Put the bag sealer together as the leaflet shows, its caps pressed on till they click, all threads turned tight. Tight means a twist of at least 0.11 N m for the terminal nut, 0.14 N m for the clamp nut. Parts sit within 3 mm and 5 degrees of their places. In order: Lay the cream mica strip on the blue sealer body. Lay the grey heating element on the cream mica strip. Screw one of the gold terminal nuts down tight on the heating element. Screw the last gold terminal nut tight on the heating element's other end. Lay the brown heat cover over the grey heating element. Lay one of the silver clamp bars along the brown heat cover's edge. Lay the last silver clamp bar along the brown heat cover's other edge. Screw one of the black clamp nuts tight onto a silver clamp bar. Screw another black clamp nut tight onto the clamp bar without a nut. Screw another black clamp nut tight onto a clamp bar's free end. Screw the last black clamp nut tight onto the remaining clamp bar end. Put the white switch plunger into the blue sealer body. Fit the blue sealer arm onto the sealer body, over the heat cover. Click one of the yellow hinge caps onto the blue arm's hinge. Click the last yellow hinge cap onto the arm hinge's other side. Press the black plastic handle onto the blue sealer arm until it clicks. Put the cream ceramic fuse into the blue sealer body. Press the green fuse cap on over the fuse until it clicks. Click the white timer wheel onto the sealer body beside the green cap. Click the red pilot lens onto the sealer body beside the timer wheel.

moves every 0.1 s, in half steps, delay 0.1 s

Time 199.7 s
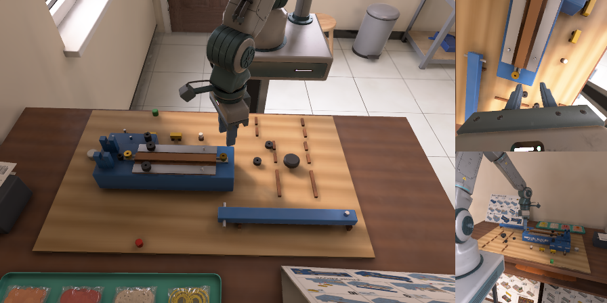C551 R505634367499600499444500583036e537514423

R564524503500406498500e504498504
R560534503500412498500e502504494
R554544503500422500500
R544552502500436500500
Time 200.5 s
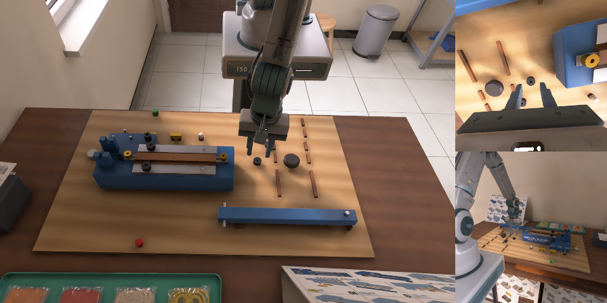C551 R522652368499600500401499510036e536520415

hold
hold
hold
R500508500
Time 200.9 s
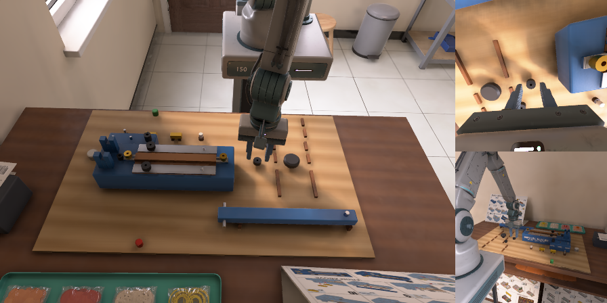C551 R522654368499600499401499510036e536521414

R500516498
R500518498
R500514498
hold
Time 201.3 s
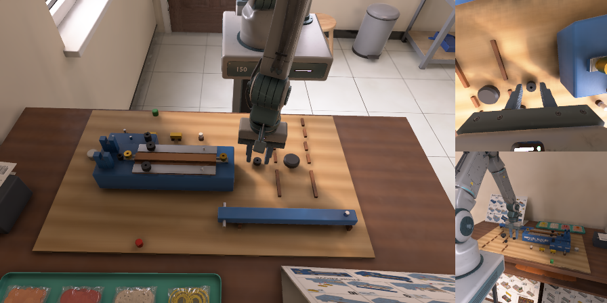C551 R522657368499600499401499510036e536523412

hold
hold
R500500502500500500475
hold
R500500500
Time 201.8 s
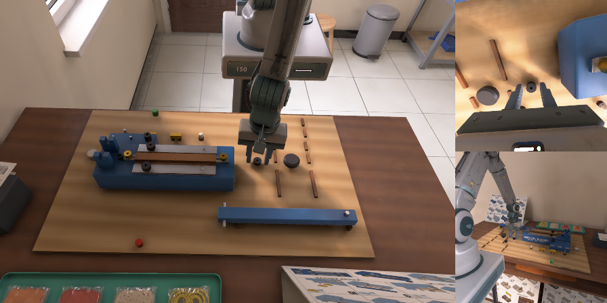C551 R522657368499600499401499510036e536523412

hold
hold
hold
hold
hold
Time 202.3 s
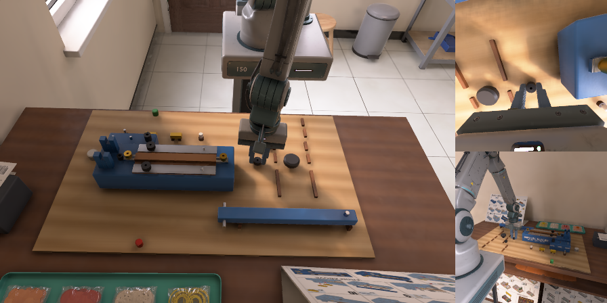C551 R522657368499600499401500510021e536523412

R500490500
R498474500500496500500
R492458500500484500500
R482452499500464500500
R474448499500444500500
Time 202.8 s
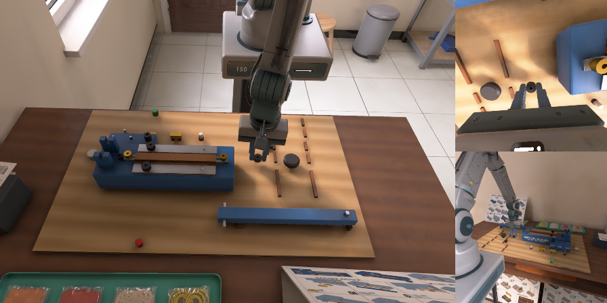C551 R521651368499600499400499502021e534519417

R468442497500428498500
R462442496500418500500
R458452496500414500500
R458466496502410500500
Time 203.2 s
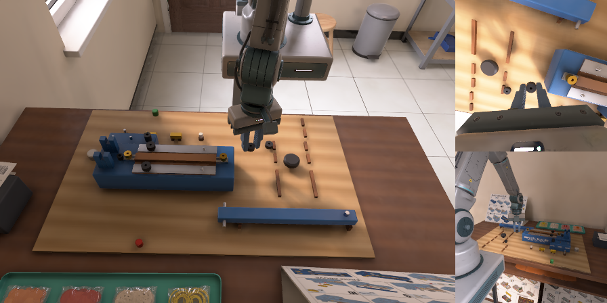C551 R514639367500600499413499451021e525513424

R458478498502406500500
R456484496500406500500
R456488496500406500500
R456492496500404500500e462502508
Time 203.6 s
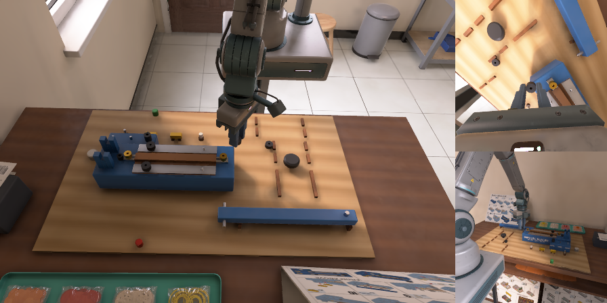C551 R505635367500600500463500407021e515512427

R458498496500404500500
R458502498498404500500
R456502498498404500500
R456502496500408500500
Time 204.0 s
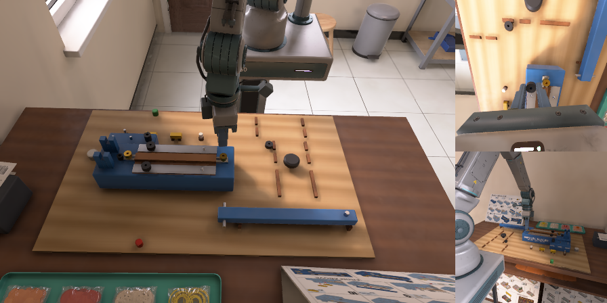C551 R496634366500600499532499405021e506514428

R460502496500414500500
R470506497500432500500
R480512499500454500500
R490514500500474500500
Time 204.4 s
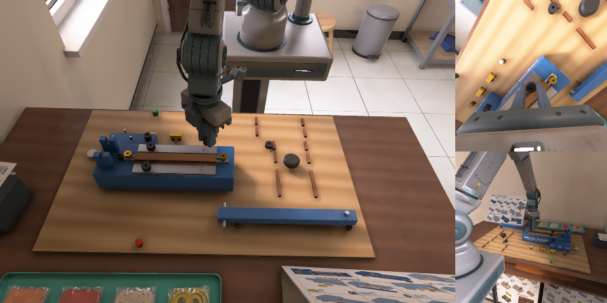C551 R488635365500600499577500436021e498516428

R496508500
R498502500500498500500
hold
R500500500
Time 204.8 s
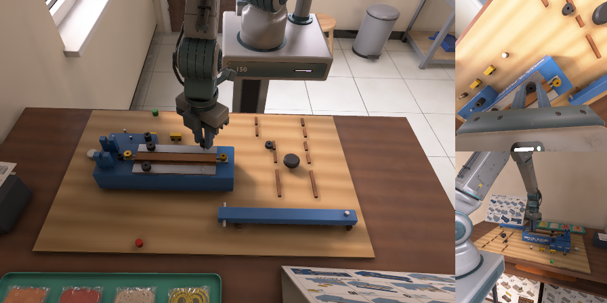C551 R487637365500600499582500443021e497517428

R500502500
R500506500
R500510500
R500510500
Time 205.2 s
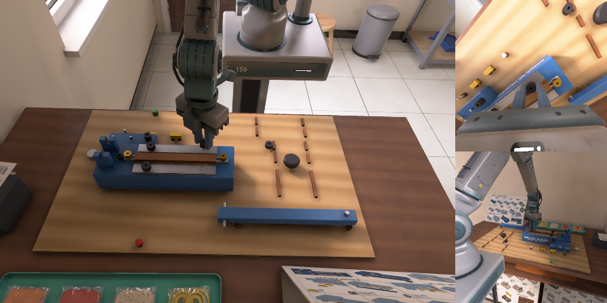C551 R487638365500600499582500443021e496517427

R500508500
R500506500
R500506500
hold
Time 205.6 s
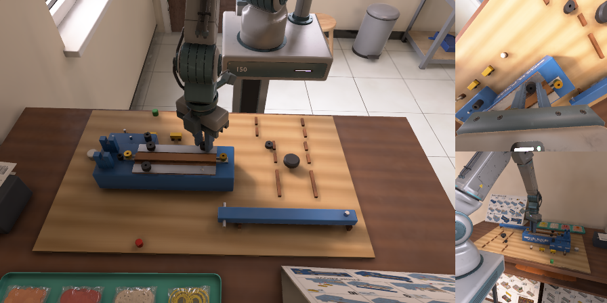C551 R487639365500600500582500443021e496518427

R500502500
hold
hold
R500500500500526500500
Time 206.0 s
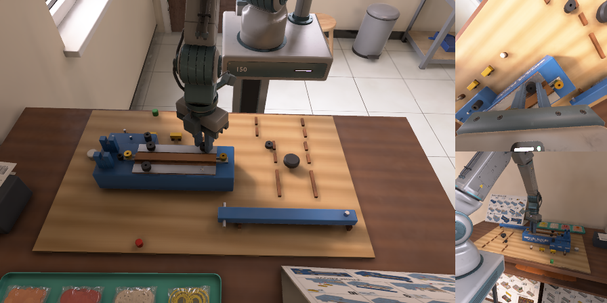C551 R487640365500600500582500443021e496518426

R500500502500558500500
R502500502500588500500
R502500502500608500500
R502500502500620500500
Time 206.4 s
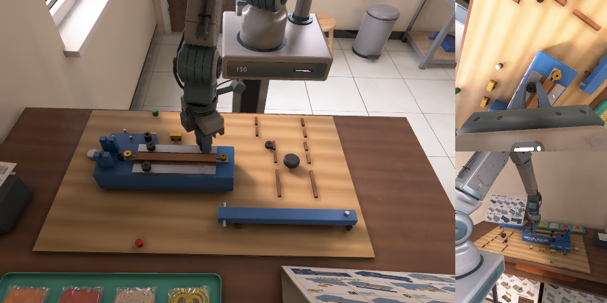C551 R487640365500600499537500407021e501517425

R502500502500622500500e545496484
R502500500500622500500
R502500500500622500500
R502500500500622500500
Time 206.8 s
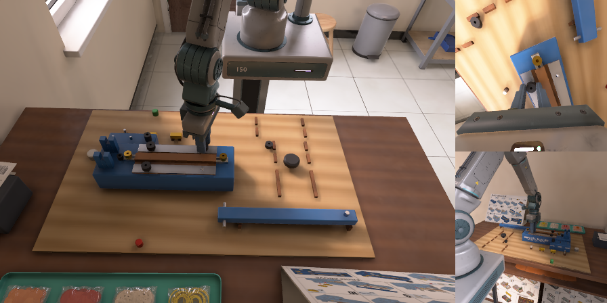C551 R487640365500600499451499413021e510517422

R502500500500620500500
R500500500500620500500
R500500500500622500500
R500500500500622500500
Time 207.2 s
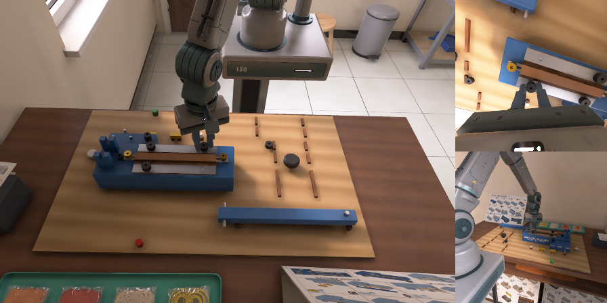C551 R487640365500600499402500482021e517518419

R500500500500622500500
R500500500500620500500e547512482
R500500500500620500500
R500500500500620500500
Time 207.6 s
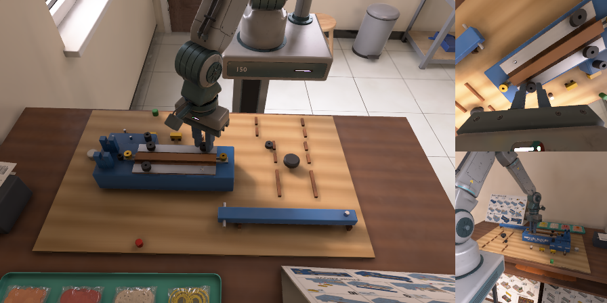C551 R487640365500600499424500565021e526520415

R500500500500622500500
R500500500500622500500
R500500500500622500500
R500500500500620500500
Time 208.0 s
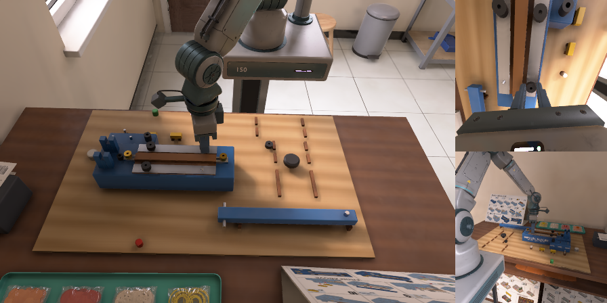C551 R488640365500600499502501600021e535523412

R500500500500620500500
R500500500500622500500
R500500500500622500500e547532478
R500500502502620500500
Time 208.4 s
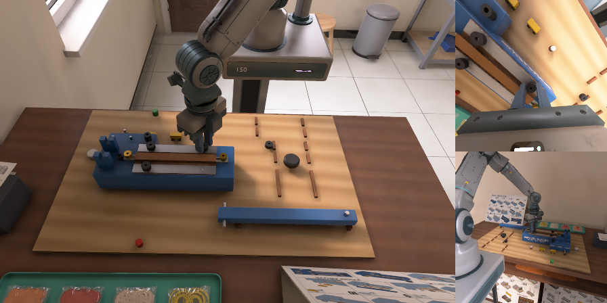C551 R488640365500600499578501562021e543528408

R500500502502620500500
R500500502500622500500
R500500502500620500500
R500500502502606500500
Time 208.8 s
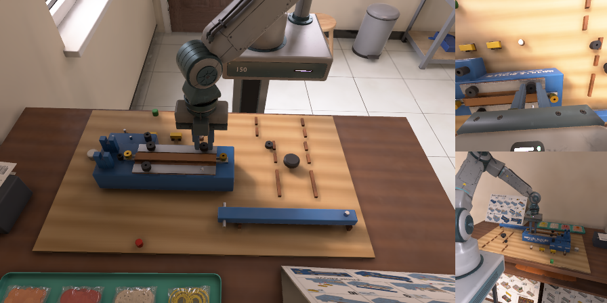C551 R487640365500600499598500480021e551535405

R500500502502588500500
R500500502500552500500
hold
R500500502500502500500
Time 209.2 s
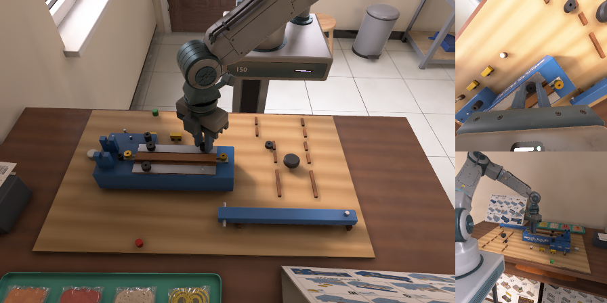C551 R487640365500600499581500442021e554539403

hold
R502500502500496500510
R502500502500468500509e498496502
R500500500500436500500
R498500498500410500500
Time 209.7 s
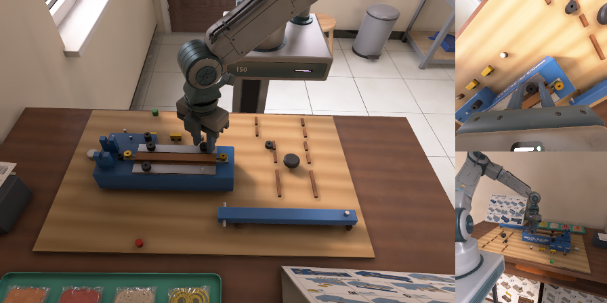C551 R488640365500600499589500455030e553537404

R498500500500394500500
R500498500500386500500
R500498500500386500500
R500500500500386500500
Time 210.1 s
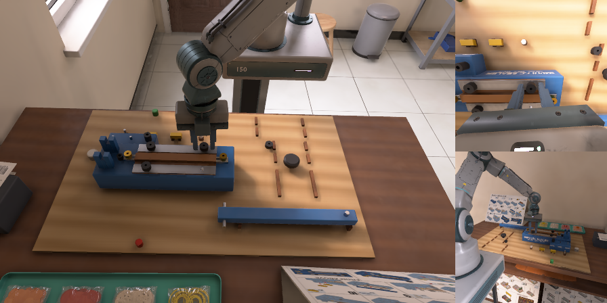C551 R488640365500600499596500529030e546530407

R500500500500386500500e467476514
R500500500500386500500
R500500500500386500500
R500498500500386500500
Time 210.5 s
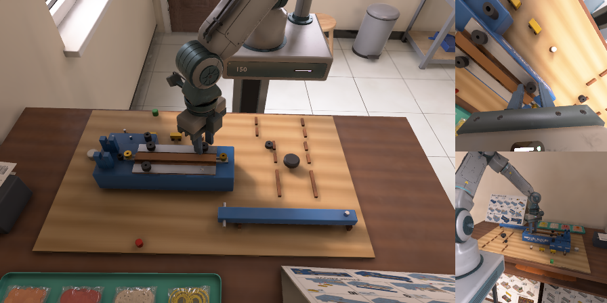C551 R488640365500600499543501590030e538525410

R500498502500386500500
R500500500500388500500
R500500500500388500500
R500500500500386500500
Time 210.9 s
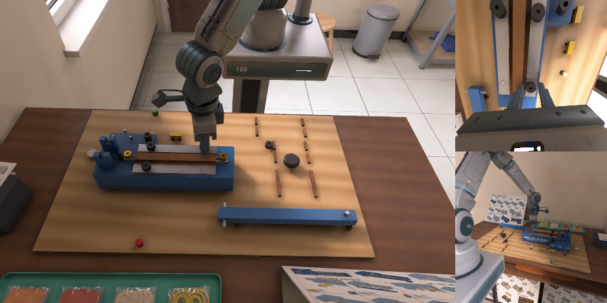C551 R487640365500600499463501593030e529521414

R500498500500386500500
R500500500500386500500
R500500500500386500500e469492513
R500500502500386500500
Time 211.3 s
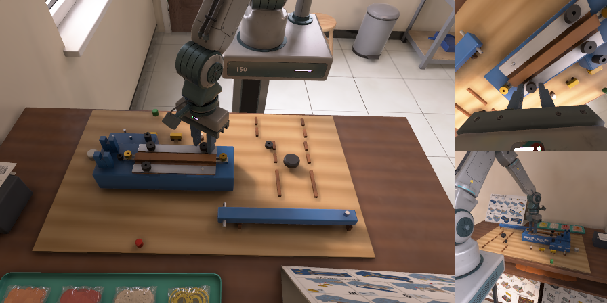C551 R488640365500600499406500535030e522518417

R500500500500388500500
R498500500500388500500
R500500500500386500500
R500500500500386500500
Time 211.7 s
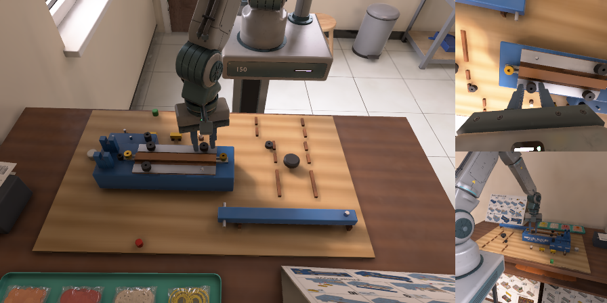C551 R487640365500600499411499455030e514517420

R500500500500386500500
R500500500500386500500
R500500500500390500500
R500498500500408500500
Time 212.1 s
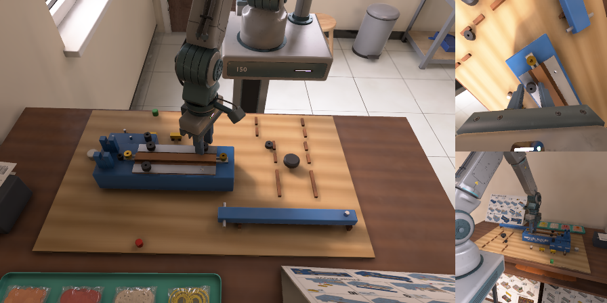C551 R487640365500600499474499404030e506517423

R500500500500436500481
R500500500500486500500
R502500500500538500500
R502500500500580500500e533498488
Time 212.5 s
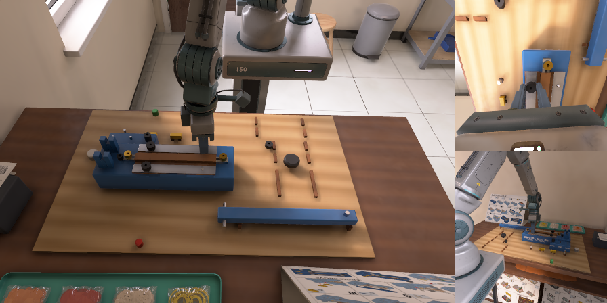C551 R487640365500600500504500400021e505517423

R502500500500604500500
R502500500500612500500
R502500500500614500500
R500500500500614500500
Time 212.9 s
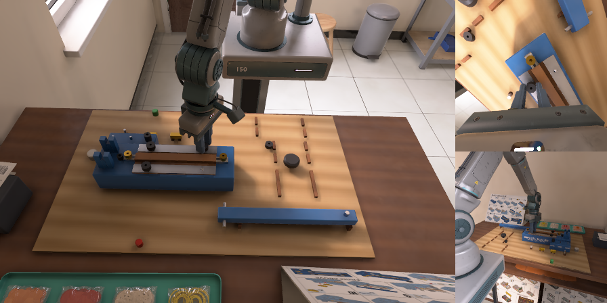C551 R487640365500600499436499423021e512517420

R500500500500614500500
R500500500500614500500
R502500500500614500500
R502500500500614500500
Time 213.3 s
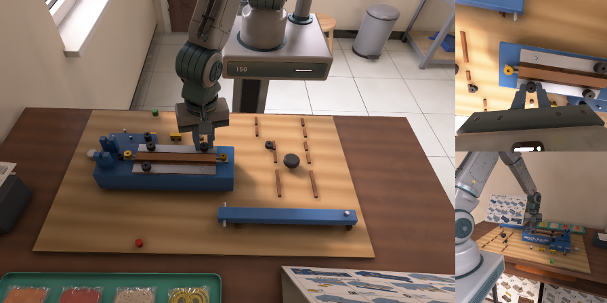C551 R487640365500600499400500496021e520518418

R502500500500614500500e545512482
R502500500500614500500
R500500500500614500500
R500500500500612500500
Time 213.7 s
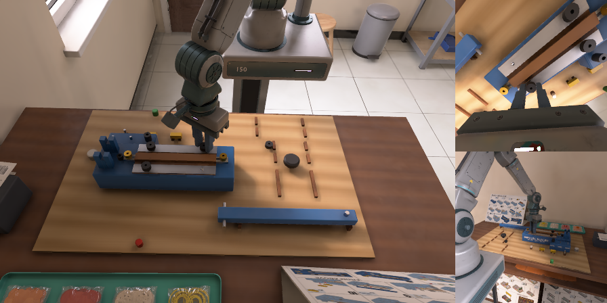C551 R487640365500600499430500571021e528520414

R500500500500612500500
R500500500500614500500
R500500500500614500500
R500500500500614500500
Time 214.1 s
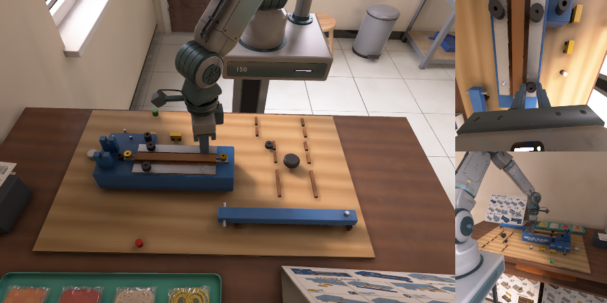C551 R487640365500600499505501600021e536524411

R500500500500614500500
R500500500500614500500e545530480
R500500500500614500500
R500500500502614500500
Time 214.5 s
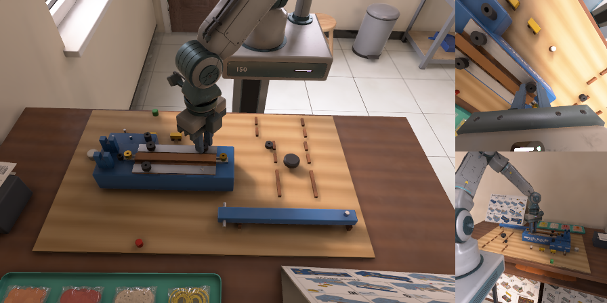C551 R488640365500600499577501564021e545529408

R500500500502614500500
R500500500500614500500
R500500500500610500500
R500500500500600500500
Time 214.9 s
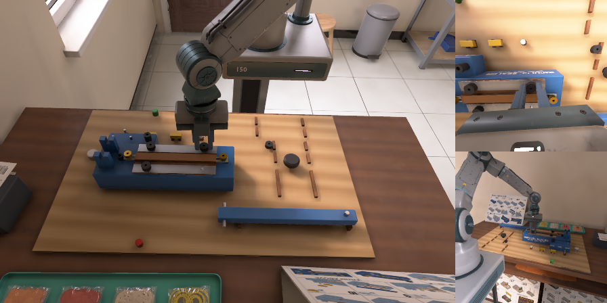C551 R487640365500600499599500486021e552536404

R500500500500582502500e529530487
R500500500500548502500
R500500500500518500500
hold
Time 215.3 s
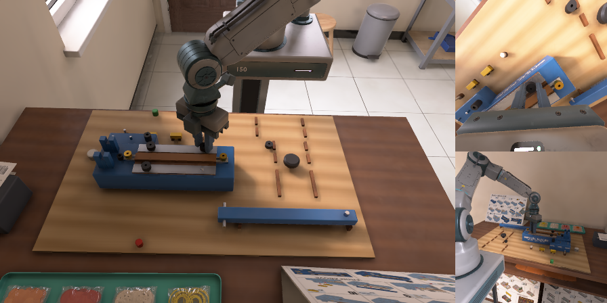C551 R487640365500600499581500442021e555540403

hold
R500500500500468500510
R500500500500432500500
R500500500500406500500
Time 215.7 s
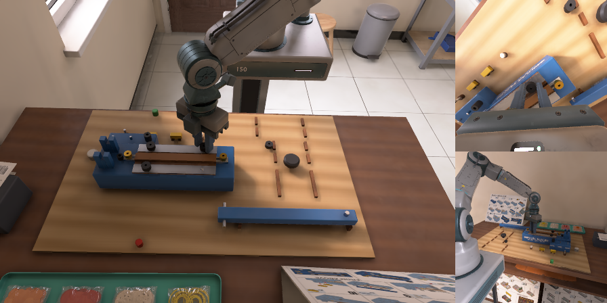C551 R488640365500600499589500454031e553537403

R500500502500394500500
R500500500500388500500e469472515
R500500500500386500500
R500500500500386500500
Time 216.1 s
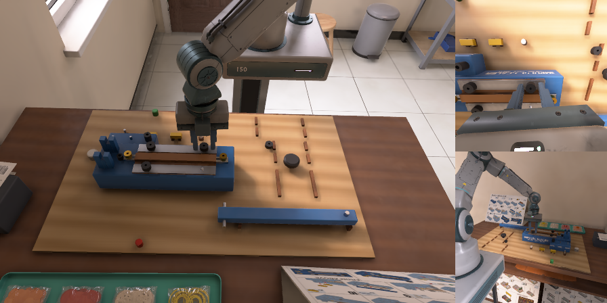C551 R488640365500600499596501529031e547531407

R500498502500386500500
R500498502500386500500
R500500500500386500500
R500500500500386500500
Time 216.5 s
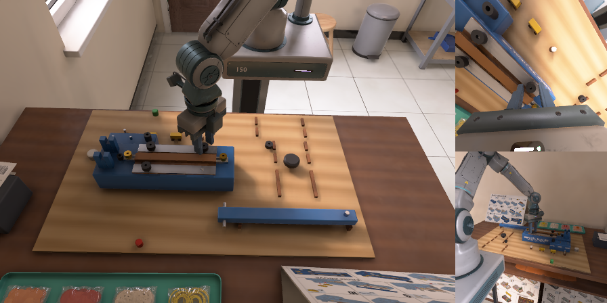C551 R488640365500600499543501590031e538525410

R500500500500388500500
R500500500500388500500e467484512
R500500500500386500500
R500500500500386500500
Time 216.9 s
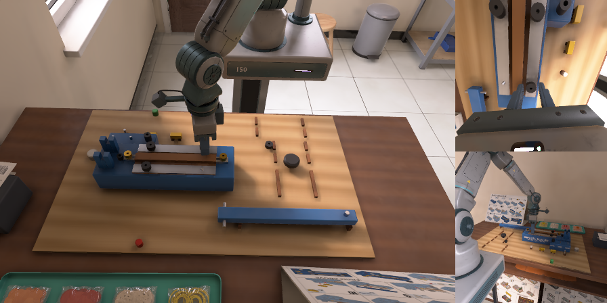C551 R488640365500600499463501593031e530521413

R500498500500386500500
R500498500500386500500
R500500500502386500500
R500500500500388500500
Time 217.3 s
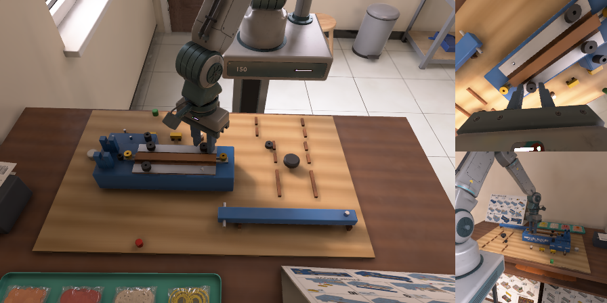C551 R488640365500600499406500535031e522519417

R500500500500388500500
R500500502500386500500
R500500500500386500500
R500500500500386500500e469498513
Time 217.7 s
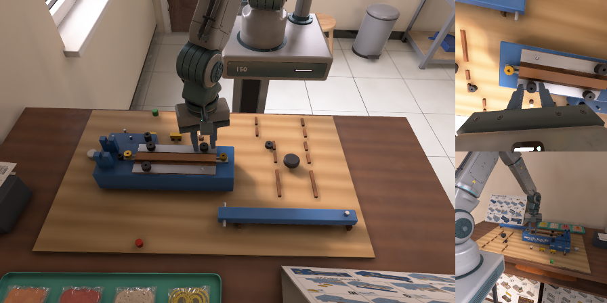C551 R488640365500600499411499454031e514517420

R500500500500386500500
R500500500500386500500
R498500500500390500500
R500500500500408500500
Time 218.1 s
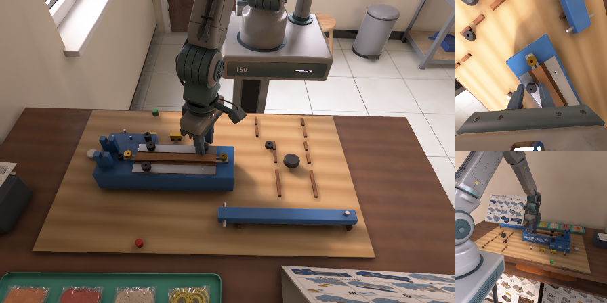C551 R487640365500600499474499404031e507517423

R502500500500436500480
R500500500500488500500
R500500500500538500500
R500500500500580500500
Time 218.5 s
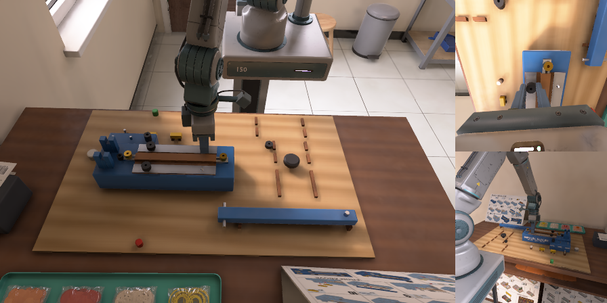C551 R488640365500600499503499400020e505517423

R500500500500602500500
R500500500500612500500
R500500500500614500500e541502484
R500500502500614500500
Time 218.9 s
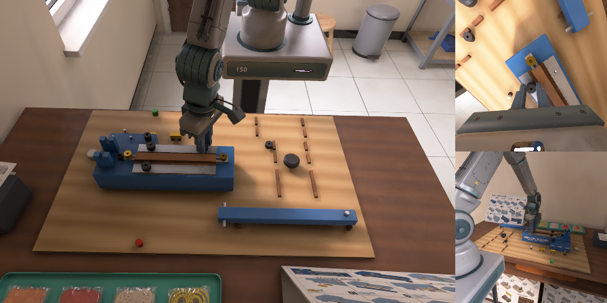C551 R488640365500600499436499424020e512517420

R500500502500614500500
R500500502500614500500
R500500502500614500500
R502500502502614500500
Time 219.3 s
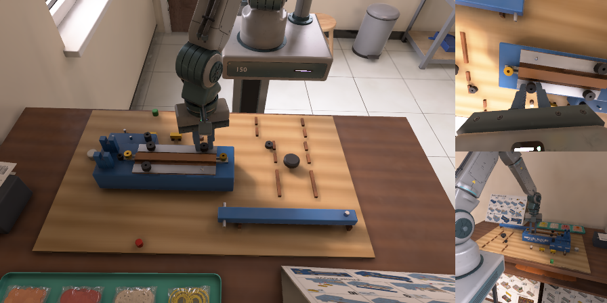C551 R487640365500600499400500496020e520518418

R502500502502614500500
R502500500500614500500e543512482
R502500500500612500500
R502500500500612500500
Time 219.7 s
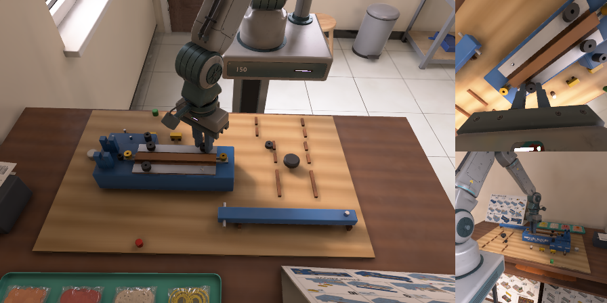C551 R487640365500600499430500571020e528521414

R502500500500614500500
R502500500500614500500
R502500500500614500500
R502500500500614500500e545524482
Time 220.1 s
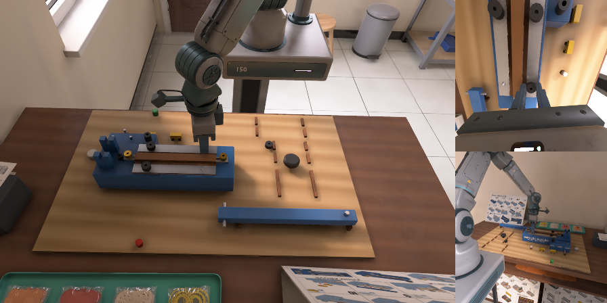C551 R487640365500600500505500600020e536524411

R502500500500614500500
R502500500500612500500
R502500500500612500500
R500500500500614500500
